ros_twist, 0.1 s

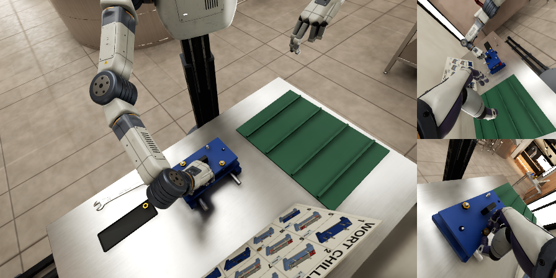R 590 -182 86, 1 1 -100, -67 74 0, 13, tips 17 27 106, 18 67 107, 6 44 74, -10 40 66, -21 39 60. L 389 244 346, 0 0 -100, -37 93 0, 70, tips 15 -5 125, 24 -89 125, 6 -89 125, -10 -40 66, -22 -40 59. Base. Camera 898 -171 745, -57 9 -82, 29 95 -10

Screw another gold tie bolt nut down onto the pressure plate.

right_twist: {linear: {x: 0.000, y: 0.000, z: 0.000}, angular: {x: 0.00, y: 0.00, z: 0.00}}
right_gripper: {position: 0.013}
right_thumb: {thumb_x: 0.000, thumb_y: 0.000, thumb_z: 0.000}
right_index: {index_x: 0.000, index_y: 0.000, index_z: 0.000}
right_middle: {middle_x: 0.000, middle_y: 0.000, middle_z: 0.000}
right_ring: {ring_x: 0.000, ring_y: 0.000, ring_z: 0.000}
right_little: {little_x: 0.000, little_y: 0.000, little_z: 0.000}
left_twist: {linear: {x: 0.000, y: 0.000, z: 0.000}, angular: {x: 0.00, y: 0.00, z: 0.00}}
left_gripper: {position: 0.070}
left_thumb: {thumb_x: 0.000, thumb_y: 0.000, thumb_z: 0.000}
left_index: {index_x: 0.000, index_y: 0.000, index_z: 0.000}
left_middle: {middle_x: 0.000, middle_y: 0.000, middle_z: 0.000}
left_ring: {ring_x: 0.000, ring_y: 0.000, ring_z: 0.000}
left_little: {little_x: 0.000, little_y: 0.000, little_z: 0.000}
cmd_vel: {linear: {x: 0.000, y: 0.000}, angular: {z: 0.00}}
